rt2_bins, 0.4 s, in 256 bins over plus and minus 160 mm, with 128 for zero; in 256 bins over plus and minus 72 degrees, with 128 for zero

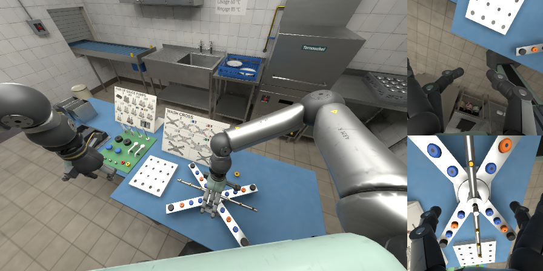R 364 -88 140, -6 3 -100, -88 47 7, 121, tips 0 -70 145, 23 102 129, 0 68 147, -23 102 129. L 391 320 334, 2 9 -100, -18 -98 -9, 38, tips 0 29 145, 23 -102 129, 0 -27 146, -23 -102 130. Base. Head -7 47. Camera 135 -8 780, 68 -8 -73, -12 -99 0

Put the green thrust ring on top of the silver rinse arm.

0 145 118 157 128 127 125 68 128 135 128 128 128 128 128 116 128 128 128 128 128 128 128 128 128 128 178 128 128 128 128 128 128 128 128 128 128 128 128 128 128 128 128 128
